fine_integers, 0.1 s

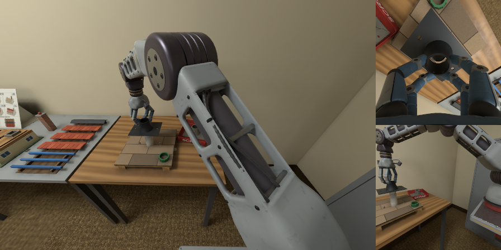R 848 439 1022, 2 2 -100, -72 69 0, 40, tips 20 -28 146, 18 28 146, -18 13 144, -18 -13 143. Base. Camera 294 191 1406, 80 1 -60, 1 -100 0
84789,43881,102209,-12193,28664,129,4007,2004,-2777,14585,1842,2829,14599,-1842,1263,14353,-1842,-1310,14323,0,0,0

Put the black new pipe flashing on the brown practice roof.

84790,43882,98509,-12210,28650,130,2531,1805,616,12988,2042,-1871,12002,-1542,-837,13350,-1542,789,13320,-4,4,1
